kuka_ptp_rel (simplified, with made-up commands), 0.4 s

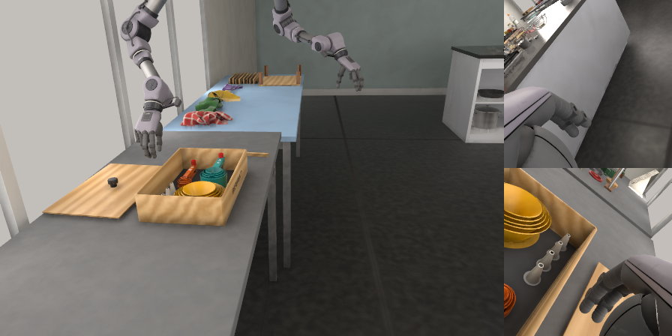R joints -35 32 84 -16 -34 86, 226 -553 122, 0 0 -100, 63 -78 0, 48, tips 15 15 124, 23 78 125, 5 78 126, -11 40 66, -27 38 60. L joints -30 31 112 17 -43 16, 331 400 211, 0 0 -100, -100 0 0, 96, tips 15 10 123, 26 -104 125, 5 -104 125, -11 -40 66, -27 -38 59. Torso joints 789. Base. Camera 1408 -1127 573, -70 60 -38, 66 75 -4

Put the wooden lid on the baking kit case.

R: PTP_REL {A1 0.29, A2 3.60, A3 -4.24, A4 4.09, A5 -5.51, A6 12.28}
R: GRIP(47.8)
